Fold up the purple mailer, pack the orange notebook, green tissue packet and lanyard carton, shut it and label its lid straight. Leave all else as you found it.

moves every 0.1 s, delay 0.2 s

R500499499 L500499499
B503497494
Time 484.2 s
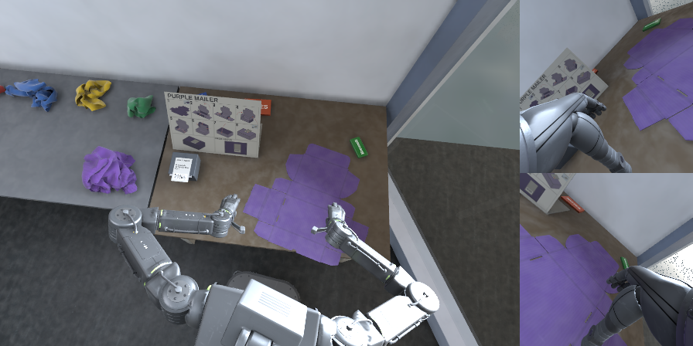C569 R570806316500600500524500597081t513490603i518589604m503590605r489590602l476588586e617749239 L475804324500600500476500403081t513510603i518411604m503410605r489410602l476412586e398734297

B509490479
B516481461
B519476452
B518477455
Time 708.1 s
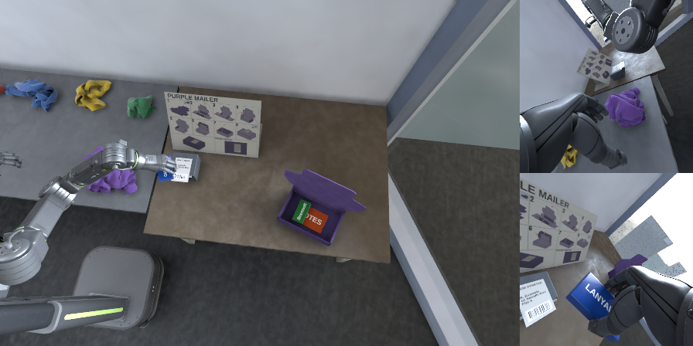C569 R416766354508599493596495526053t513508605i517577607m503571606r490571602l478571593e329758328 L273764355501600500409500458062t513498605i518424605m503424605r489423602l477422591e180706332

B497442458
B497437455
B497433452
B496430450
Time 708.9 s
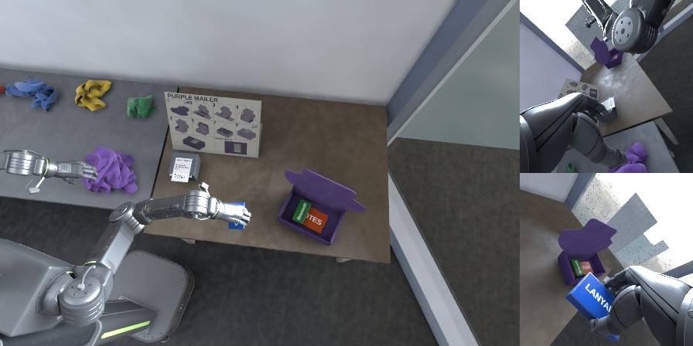C569 R485767306505599491600495502053t513508605i517577607m503571606r490571602l478571593e394758303 L347763342500600500402500482062t513498605i518424605m503424605r489423602l477422591e250706343

B496431450
B497434452
B497438455
Rt498511499m501490498l499501499 B497443459
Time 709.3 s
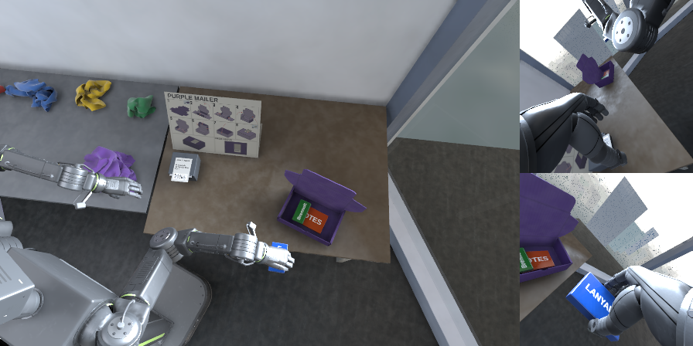C569 R520767270504599491599495487053t513508605i517577607m503571606r490571602l478571593e429758280 L389763326500600500400500497062t513498605i518424605m503424605r489423602l477422591e293706341

B498448463
B499455468
B499462473
B499470478
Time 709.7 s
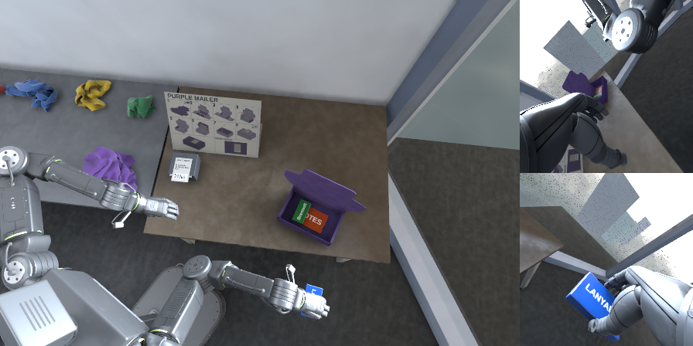C569 R544767236502600490597495475053t512508605i517577607m504571606r490571602l478570593e455758258 L421763308500600500400500509062t513498605i518424605m503424605r489423602l477422591e327706335

B499478484
B500487490
hold
B505498499
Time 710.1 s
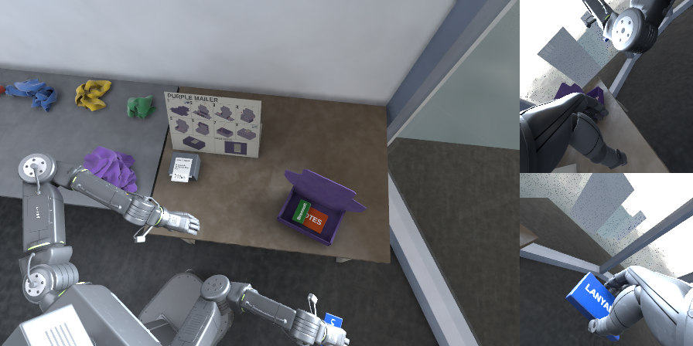C569 R555767217502600490595495468053t512508605i517577607m504571606r490571602l478569593e468758245 L437763297500600500401500516062t513498605i518424605m503424605r489423602l477422591e346706330

B512497498
B521494495
B528491492
B536489491
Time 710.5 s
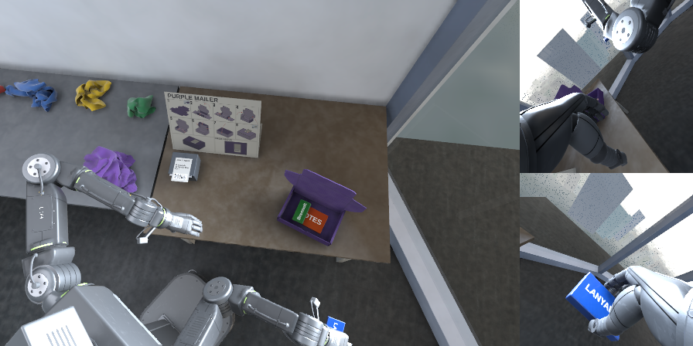C569 R556766216502599490594495467053t512508605i517577607m504571606r490571602l477570593e471758244 L439763297501600500401501517062t513498605i518424605m503424605r489423602l477422591e350706331

B542487489
B548485488
Rt500511499m500491498l500502499 B552483487
B556483486
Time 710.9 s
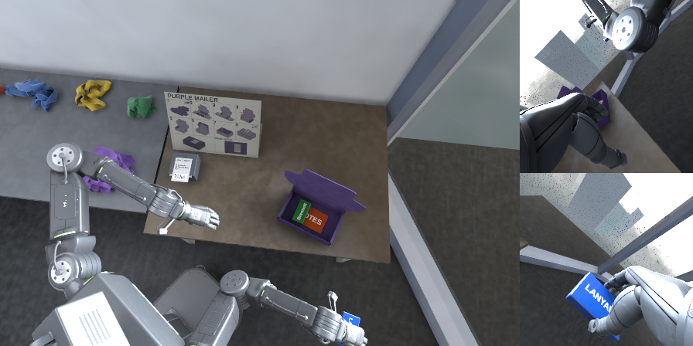C569 R570767219502599490594495465053t512508605i517577607m504571606r490571602l477570593e484758250 L455763304500600500402500519062t513498605i518424605m503424605r489423602l477422591e366706340

B557482485
B558482485
B558482485
B557482486
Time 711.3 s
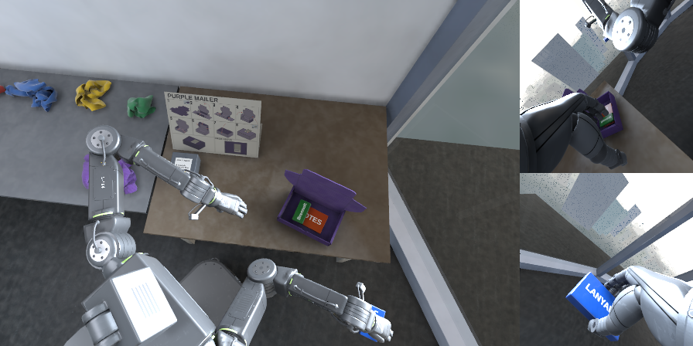C569 R591767225501599490592495461053t513508605i517577607m504571606r490571602l478569593e506758259 L479763314500600500403500523062t513498605i518424605m503424605r489423602l477422591e391706353

B554483486
B549485487
B544486488
B538488491
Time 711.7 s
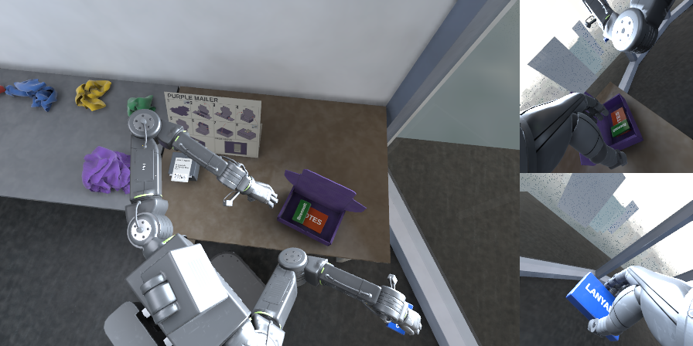C569 R613767229501599490590495457053t513509605i517577607m504571606r490571602l478569593e530758267 L505763323500600500404500527062t513498605i518424605m503424605r489423602l477422591e418706365

B532490492
B524493494
B516495496
hold
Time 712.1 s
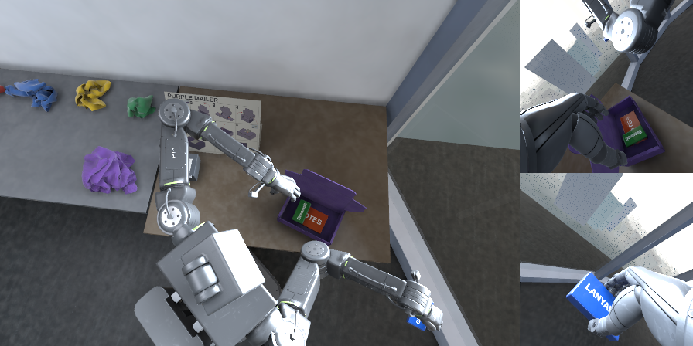C569 R628767231500599490589495455053t513509605i517577607m504571606r490571602l478570593e546758271 L523763328500600500405500530062t513498605i518424605m503424605r489423602l477422591e438706374

hold
hold
hold
hold
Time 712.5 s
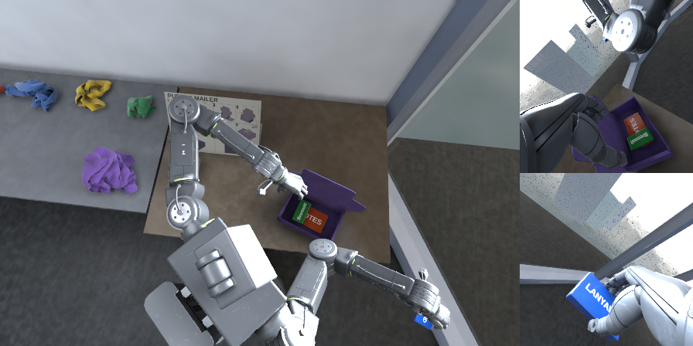C569 R632767232500599490589495454053t513509605i517577607m504571606r490571602l478570593e550758273 L528763329500600500405500531062t513498605i518424605m503424605r489423602l477422591e442706375

hold
hold
hold
hold
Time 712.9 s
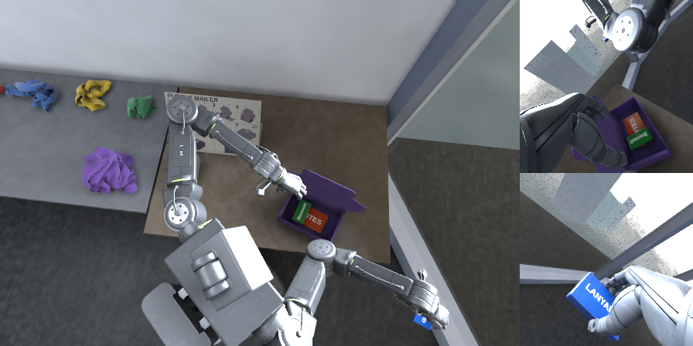C569 R632767232500599490589495454053t513509605i517577607m504571606r490571602l478570593e550758273 L527763329500600500405500531062t513498605i518424605m503424605r489423602l477422591e443706375

R504509506500492498500e497511492
R511519513500484497500e495523482
R516528519500478496500e493533472
R517531521500475496500e493537465
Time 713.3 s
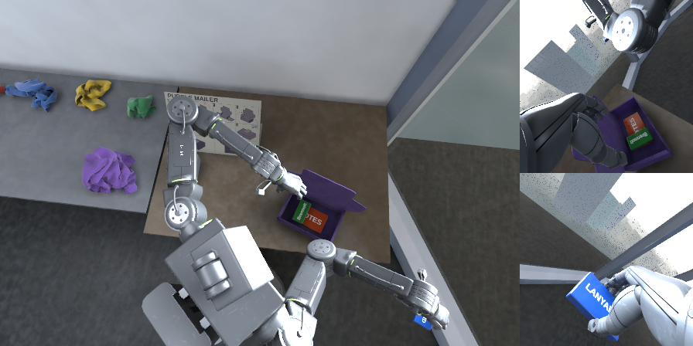C569 R632767232501599490589495455053t513509605i517577607m504571606r490571602l478571593e550759272 L527763329500600500405500531062t513498605i518424605m503424605r489423602l477422591e442706375

R517532522500474495500e494537460
R517533523500473495500e496536455
R517533523501473495500e498533451
R516533523501473495500e500529448
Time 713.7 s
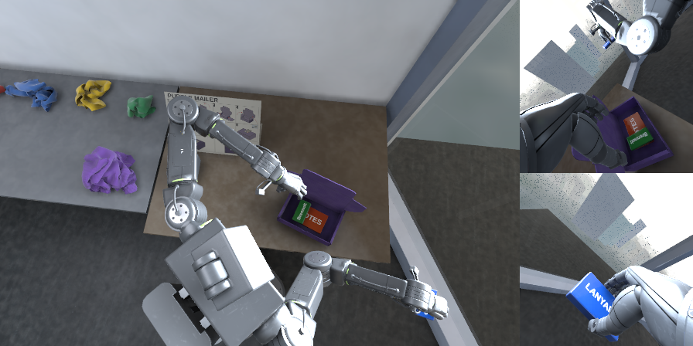C569 R638776239507599490597490478053t513509605i517577607m504571606r490571602l478571593e548769263 L527763329500600500405500531062t513498605i518424605m503424605r489423602l477422591e443706375

R514532522501473495500e501525445
R511531522501473495500e502521444
R507529522501473496500e503518443
R503526522500473496500e505513443
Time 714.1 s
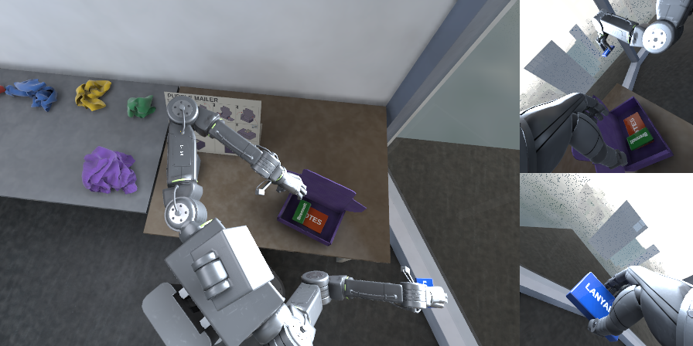C569 R643785246515599492599485506053t513509605i517577607m504571606r490571602l478571593e547778248 L527763329500600500405500531062t513498605i518424605m503424605r489423602l477422591e442706375

R498524521500473496500e505509443
R493522521500473497500e506505443
R488520521500473497500e505502447
R484517520500473498500
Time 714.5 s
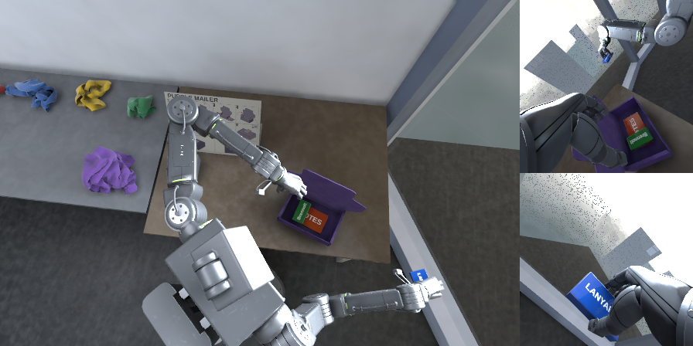C569 R646794253521598497592481533053t513509605i517577607m504571606r490571602l478571593e548783231 L527763329500600500405500531062t513498605i518424605m503424605r489423602l477422591e443706375

R479515520500472498500
R475513520500472498500
R471510521500473498500
R468508521500473498500
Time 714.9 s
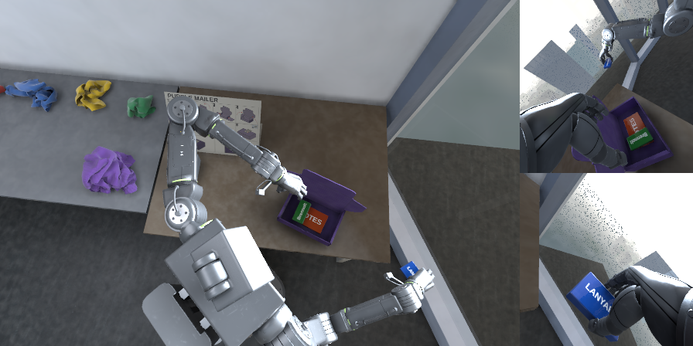C569 R643799259524597501581480555053t513509605i517577607m504571606r490571602l478571593e549784217 L527763329500600500405500531062t513498605i518424605m503424605r489423602l477422591e443706375

R466506520499473498500
R465506520499473498500
R465506520499473498500
R464506520499472498500
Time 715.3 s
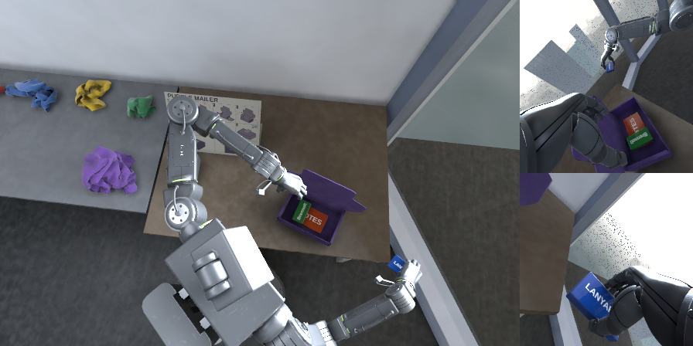C569 R633803267524597508559478578053t513509605i517577607m504571606r490571602l478571593e547784210 L527763329500600500405500531062t513498605i518424605m503424605r489423602l477422591e443706375

R464506520499472499500
R464506520499472499500e502498493
R464506521498473499500
R465506521499473498500
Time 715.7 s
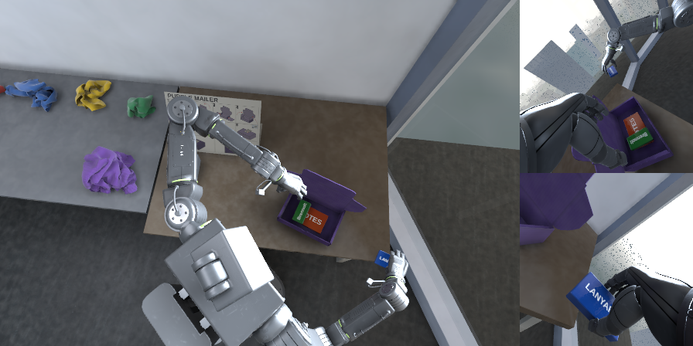C569 R623805273523596513534479592053t513509605i517577607m504571606r490571602l478571593e547784205 L527763329500600500405500531062t513498605i518424605m503424605r489423602l477422591e443706375

R465506522498473498500
R464505523498473499500t498511499m500490498l499501499
R464505525498473499500e515493501
R464505526497473500500e519491501
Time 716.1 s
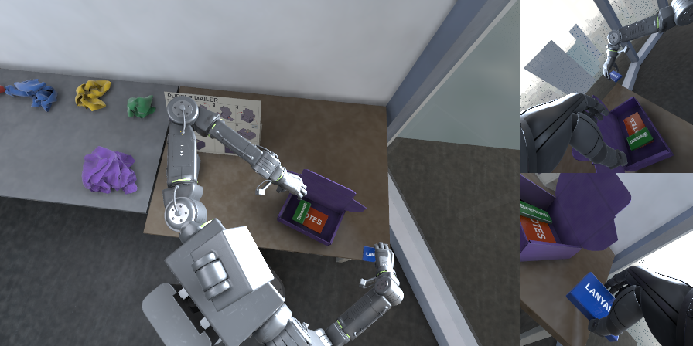C569 R612807280521596518506481598053t513509605i517577607m504571606r490571602l478571593e547783204 L527763329500600500405500531062t513498605i518424605m503424605r489423602l477422591e443706375

R464505527497473500500e524487501
R463505528497473500500e525487507
R463505530496473500500e527486511
R463505531496473500500e529485516
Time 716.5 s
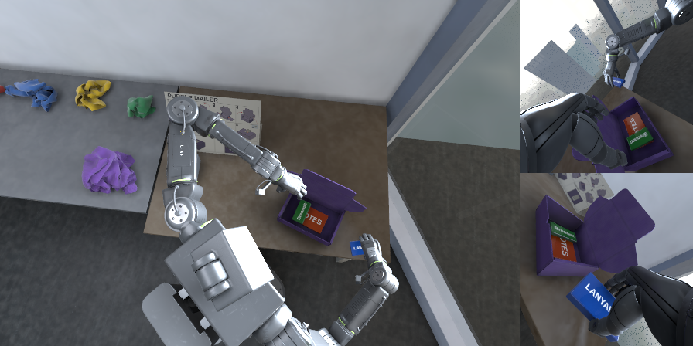C569 R603809287517597520481483597053t513509605i517577607m503571605r490571602l478569593e552781204 L527763329500600500405500531062t513498605i518424605m503424605r489423602l477422591e443706375

R462504533495474501500e531483522
R462504534495474501500e531481527
R462504534495474501500e529480533
R462504534495473501500e526480539
